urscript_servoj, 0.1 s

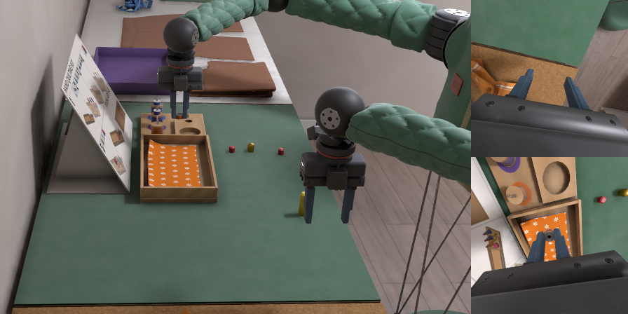R joints 95 46 -95 98 93 -88 -32, 819 -234 117, -1 0 -100, -99 11 1, 18. L joints 100 73 -93 118 -84 94 -52, 649 429 180, 0 0 -100, -99 11 0, 59. Torso joints 566. Camera 1134 1622 891, -22 -88 -43, -97 22 6
servoj([1.6558, 0.8005, -1.6570, 1.7055, 1.6286, -1.5338, -0.5602]) # right
rq_move(212) # right
servoj([1.7483, 1.2806, -1.6171, 2.0529, -1.4735, 1.6481, -0.9090]) # left
rq_move(118) # left
set_torso([0.566])

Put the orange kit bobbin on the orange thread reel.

servoj([1.6536, 0.8202, -1.6575, 1.6555, 1.6224, -1.5337, -0.6292]) # right
rq_move(226) # right
servoj([1.7457, 1.2809, -1.6162, 2.0529, -1.4749, 1.6468, -0.9091]) # left
set_torso([0.569])
